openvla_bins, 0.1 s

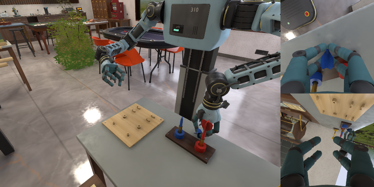R -112 -59 706, 46 73 -50, 78 -6 63, 25, tips 19 -21 131, 19 21 131, -19 21 131, -19 -21 131. L 258 156 603, 3 85 53, 37 49 -79, 1, tips 19 9 130, 19 -8 129, -19 -11 130, -19 11 130. Base. Camera 487, -2 -85 -53

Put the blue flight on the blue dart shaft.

128 128 128 128 128 128 57 128 128 128 128 128 128 128 128 128 128 128 128 128 122 124 128 128 128 0 128 124 127 128 134 125 128 134 125 128 122 125 128 128 128
